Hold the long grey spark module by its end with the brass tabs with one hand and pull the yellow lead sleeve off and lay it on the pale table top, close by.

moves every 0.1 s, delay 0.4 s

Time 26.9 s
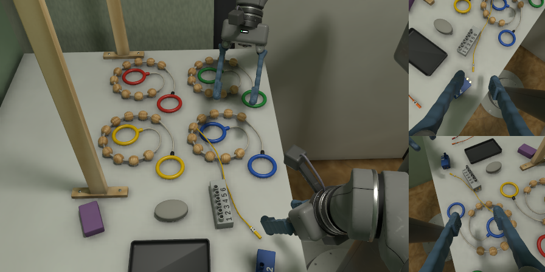C549 R515657411484574435403500524066e594629497 L532658337476587543587500549050e573571236

hold
hold
hold
hold
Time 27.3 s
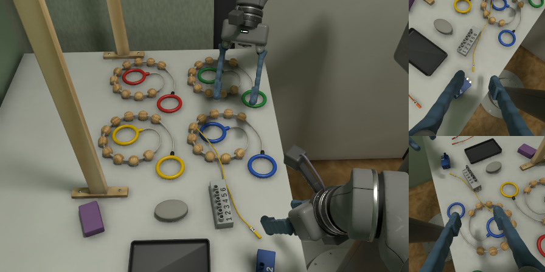C549 R515657411484574435403500524066e594629497 L532658337476587543587500549050e573571236

hold
hold
hold
hold
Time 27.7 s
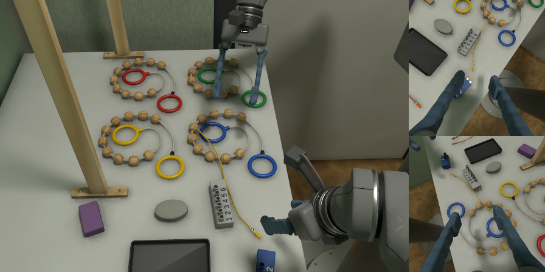C549 R515657411484574435403500524066e594629497 L532658337476587543587500549050e573571236

hold
hold
hold
hold
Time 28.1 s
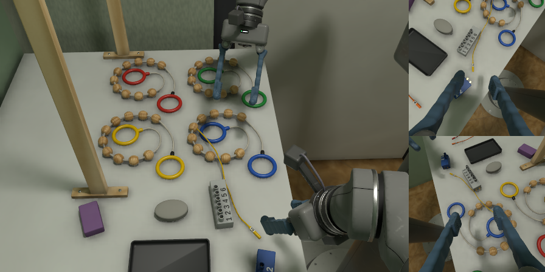C549 R515657411484574435403500524066e594629497 L532658337476587543587500549050e573571236

hold
hold
hold
hold
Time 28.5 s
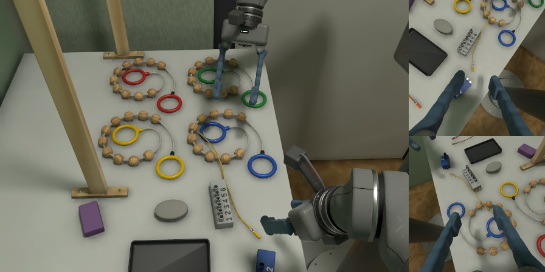C549 R515657411484574435403500524066e594629497 L532658337476587543587500549050e573571236

hold
hold
hold
hold
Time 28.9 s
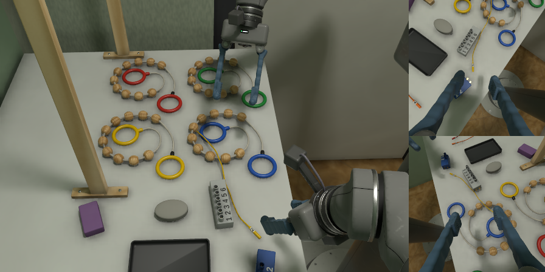C549 R515657411484574435403500524066e594629497 L532658337476587543587500549050e573571236

hold
hold
hold
hold
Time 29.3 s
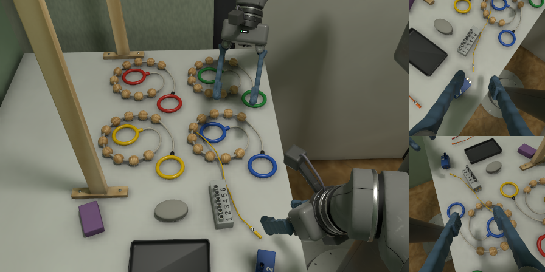C549 R515657411484574435403500524066e594629497 L532658337476587543587500549050e573571236

hold
hold
hold
hold
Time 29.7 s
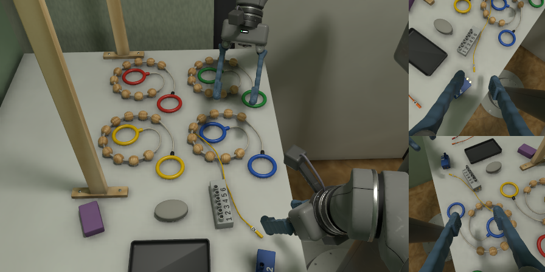C549 R515657411484574435403500524066e594629497 L532658337476587543587500549050e573571236

hold
hold
hold
hold
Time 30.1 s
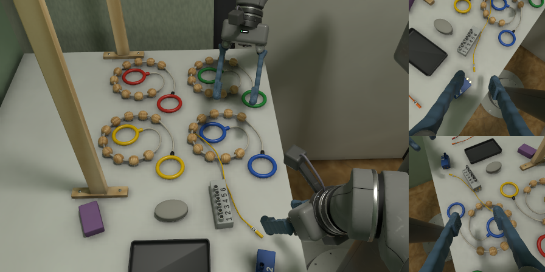C549 R515657411484574435403500524066e594629497 L532658337476587543587500549050e573571236

hold
hold
hold
hold
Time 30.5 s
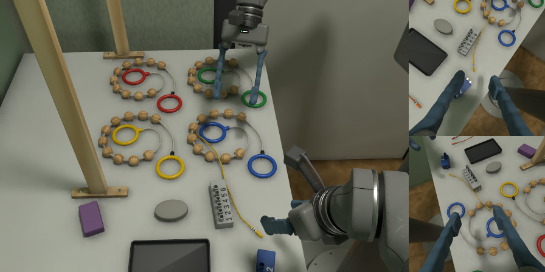C549 R515657411484574435403500524066e594629497 L532658337476587543587500549050e573571236

hold
hold
hold
hold
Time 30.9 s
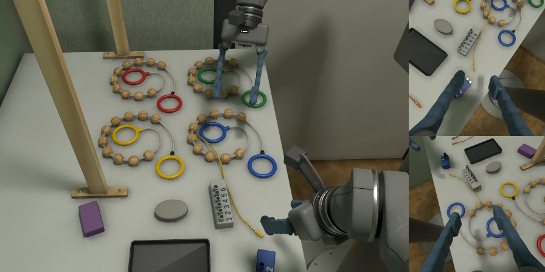C549 R515657411484574435403500524066e594629497 L532658337476587543587500549050e573571236

hold
hold
hold
hold
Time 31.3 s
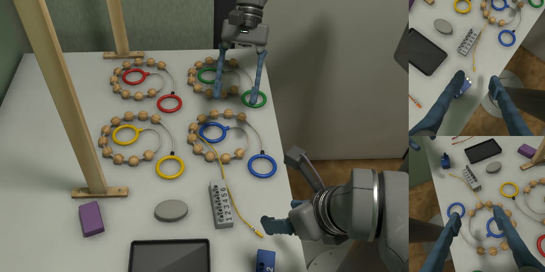C549 R515657411484574435403500524066e594629497 L532658337476587543587500549050e573571236

hold
hold
hold
hold
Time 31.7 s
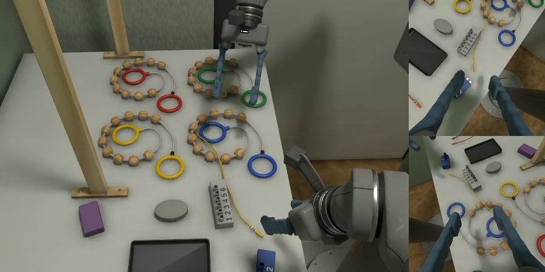C549 R515657411484574435403500524066e594629497 L532658337476587543587500549050e573571236

hold
hold
hold
hold
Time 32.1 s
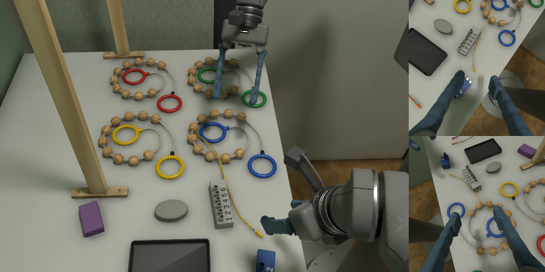C549 R515657411484574435403500524066e594629497 L532658337476587543587500549050e573571236

done
